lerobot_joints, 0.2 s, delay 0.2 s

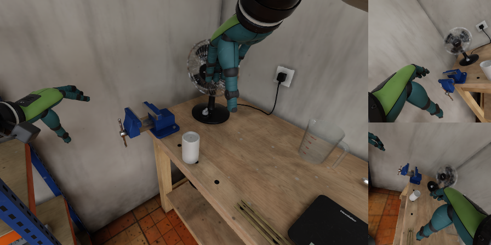R joints 116 25 -74 104 88 -92 62, 462 0 1309, 0 0 -100, 94 33 0, 96, tips 15 -12 123, 21 106 124, 4 106 125, -13 107 122, -28 104 102. L joints 5 62 23 134 53 -67 29, 487 359 1185, 54 -7 -84, -84 6 -54, 96, tips 15 12 123, 21 -106 124, 4 -106 125, -13 -107 122, -28 -104 102. Camera 136 14 1467, 79 13 -59, 16 -99 0
{"right_j1.pos": 116.4, "right_j2.pos": 25.5, "right_j3.pos": -74.1, "right_j4.pos": 104.3, "right_j5.pos": 87.6, "right_j6.pos": -92.2, "right_j7.pos": 61.8, "right_grip.pos": 100, "right_thumb_x.pos": 14.9, "right_thumb_y.pos": -12.0, "right_thumb_z.pos": 123.1, "right_index_x.pos": 21.1, "right_index_y.pos": 105.6, "right_index_z.pos": 124.3, "right_middle_x.pos": 3.9, "right_middle_y.pos": 106.3, "right_middle_z.pos": 125.3, "right_ring_x.pos": -12.6, "right_ring_y.pos": 106.7, "right_ring_z.pos": 121.6, "right_little_x.pos": -28.2, "right_little_y.pos": 104.3, "right_little_z.pos": 102.2, "left_j1.pos": 5.1, "left_j2.pos": 62.1, "left_j3.pos": 22.8, "left_j4.pos": 134.2, "left_j5.pos": 53.1, "left_j6.pos": -66.9, "left_j7.pos": 29.1, "left_grip.pos": 100, "left_thumb_x.pos": 15.0, "left_thumb_y.pos": 12.0, "left_thumb_z.pos": 123.1, "left_index_x.pos": 21.1, "left_index_y.pos": -105.7, "left_index_z.pos": 124.2, "left_middle_x.pos": 4.0, "left_middle_y.pos": -106.2, "left_middle_z.pos": 125.3, "left_ring_x.pos": -12.6, "left_ring_y.pos": -106.9, "left_ring_z.pos": 121.5, "left_little_x.pos": -28.2, "left_little_y.pos": -104.4, "left_little_z.pos": 102.2}

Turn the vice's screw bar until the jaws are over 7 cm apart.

{"right_j1.pos": 116.4, "right_j2.pos": 25.5, "right_j3.pos": -74.1, "right_j4.pos": 104.3, "right_j5.pos": 87.6, "right_j6.pos": -92.2, "right_j7.pos": 61.8, "right_grip.pos": 100, "right_thumb_x.pos": 14.9, "right_thumb_y.pos": -12.0, "right_thumb_z.pos": 123.1, "right_index_x.pos": 21.1, "right_index_y.pos": 105.6, "right_index_z.pos": 124.3, "right_middle_x.pos": 3.9, "right_middle_y.pos": 106.3, "right_middle_z.pos": 125.3, "right_ring_x.pos": -12.6, "right_ring_y.pos": 106.7, "right_ring_z.pos": 121.6, "right_little_x.pos": -28.2, "right_little_y.pos": 104.3, "right_little_z.pos": 102.2, "left_j1.pos": -3.9, "left_j2.pos": 44.5, "left_j3.pos": 22.5, "left_j4.pos": 133.8, "left_j5.pos": 34.9, "left_j6.pos": -51.8, "left_j7.pos": 24.8, "left_grip.pos": 100, "left_thumb_x.pos": 15.0, "left_thumb_y.pos": 11.9, "left_thumb_z.pos": 123.1, "left_index_x.pos": 21.1, "left_index_y.pos": -105.6, "left_index_z.pos": 124.2, "left_middle_x.pos": 4.0, "left_middle_y.pos": -106.2, "left_middle_z.pos": 125.3, "left_ring_x.pos": -12.6, "left_ring_y.pos": -106.9, "left_ring_z.pos": 121.5, "left_little_x.pos": -28.2, "left_little_y.pos": -104.3, "left_little_z.pos": 102.2}
